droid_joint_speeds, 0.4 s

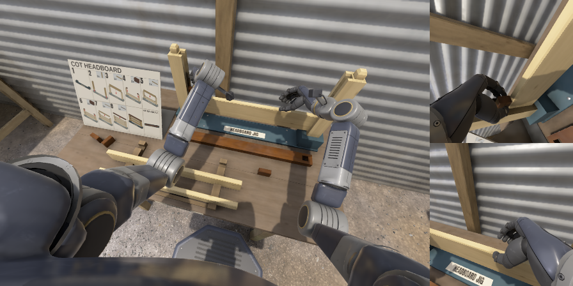R joints 7 36 -1 77 40 -65 1, 651 -115 903, 17 62 -77, 97 2 22, 31, tips 15 24 124, 21 70 125, 4 70 125, -12 70 122, -27 72 109. L joints -1 44 -13 73 -28 -80 -4, 648 247 892, 3 58 -81, -100 2 -3, 19, tips 15 -29 124, 24 -63 126, 6 -63 126, -10 -42 56, -22 -42 51. Torso joints 531. Base. Camera 103 17 1379, 53 14 -84, 25 -97 0

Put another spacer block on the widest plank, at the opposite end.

[0.00, 0.00, 0.00, 0.00, 0.00, 0.00, 0.00, 0.68, 0.000, 0.000, 0.000, 0.000, 0.000, 0.000, 0.000, 0.000, 0.000, 0.000, 0.000, 0.000, 0.000, 0.000, 0.000, -0.02, 0.03, 0.01, 0.01, 0.01, -0.04, 0.00, 0.66, 0.000, 0.016, 0.000, 0.000, -0.020, -0.003, 0.000, -0.020, -0.003, 0.001, 0.002, 0.015, -0.002, 0.003, 0.008, 0.000, 0.000, 0.000, 0.000]
